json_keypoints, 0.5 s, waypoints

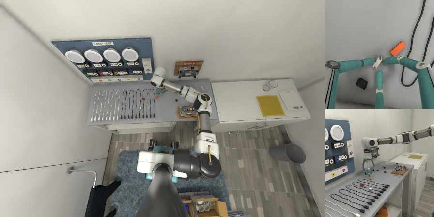R 638 86 33, 0 0 -100, 21 98 0, 24, tips 0 -19 199, 16 9 200, -16 9 200. Base. Camera 110 9 1041, 34 3 -94, 10 -99 0
{"arm": {"points": [637.8, 86.6, 152.5, 633.1, 64.9, 32.6, 642.2, 108.1, 32.5], "thumb": [0.0, -18.8, 199.3], "index": [16.0, 9.1, 199.9], "middle": [-15.8, 9.0, 199.6]}, "base": [0.0, 0.0, 0.000]}

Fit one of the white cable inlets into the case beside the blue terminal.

{"arm": {"points": [638.0, 86.3, 141.7, 635.3, 72.9, 21.7, 641.0, 99.7, 21.7], "thumb": [0.0, -16.0, 199.4], "index": [6.2, 3.3, 199.9], "middle": [-7.1, 3.6, 199.6]}, "base": [0.0, -0.1, 0.000]}
